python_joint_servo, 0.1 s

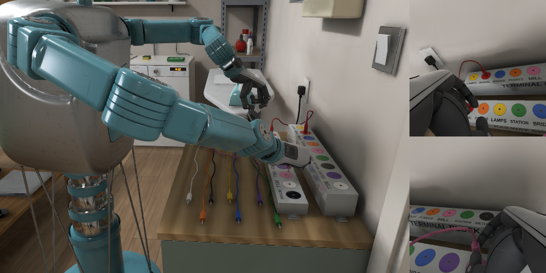R joints 83 37 -104 82 -138 14 -77, 622 -95 62, 7 70 -71, 100 -9 0, 1, tips 16 34 106, 19 57 108, 6 44 65. L joints 99 28 -99 108 50 -86 125, 544 94 155, 14 -24 -96, -81 -58 3, 10, tips 17 -29 107, 18 -65 107, 7 -43 74. Torso joints 301. Base. Camera 445 -842 436, -7 93 -37, 100 7 0
right.servo_j([1.451, 0.649, -1.824, 1.429, -2.412, 0.239, -1.349])
right.gripper.move(0.001)
right.move_thumb(0.016, 0.034, 0.106)
right.move_index(0.019, 0.057, 0.108)
right.move_middle(0.006, 0.044, 0.065)
left.servo_j([1.726, 0.489, -1.730, 1.883, 0.874, -1.508, 2.189])
left.gripper.move(0.010)
left.move_thumb(0.017, -0.029, 0.107)
left.move_index(0.018, -0.065, 0.107)
left.move_middle(0.007, -0.043, 0.074)
torso.move(0.301)
base.move(0.000, 0.000, 0.000)

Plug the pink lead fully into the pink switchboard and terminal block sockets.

right.servo_j([1.457, 0.653, -1.825, 1.436, -2.409, 0.244, -1.349])
right.gripper.move(0.000)
right.move_thumb(0.016, 0.037, 0.105)
right.move_index(0.019, 0.053, 0.106)
left.servo_j([1.777, 0.433, -1.792, 2.001, 1.068, -1.760, 2.263])
left.move_index(0.017, -0.065, 0.107)
torso.move(0.298)
